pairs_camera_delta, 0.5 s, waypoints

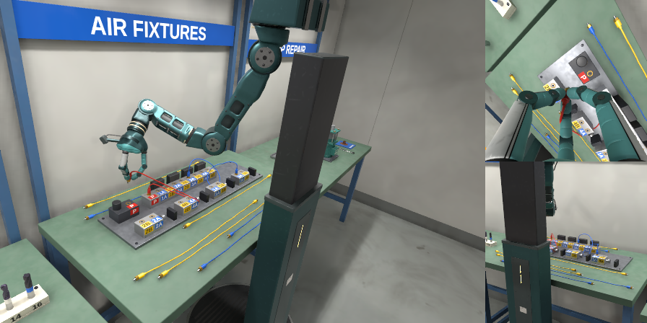R -399 50 1056, -19 96 22, 20 -18 96, 6, tips 0 -10 150, 9 5 150, -12 7 151. Base. Camera 730, 12 -90 -41

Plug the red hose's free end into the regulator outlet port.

position x=-36 y=+56 z=+77 rotation rx=-7.5 ry=+24.6 rz=-5.8 grip=+25 thumb thumb_x=+0 thumb_y=+25 thumb_z=-17 index index_x=-33 index_y=-19 index_z=-31 middle middle_x=+36 middle_y=-20 middle_z=-33 | base forward=+0 left=+0 turn_left=+0.0
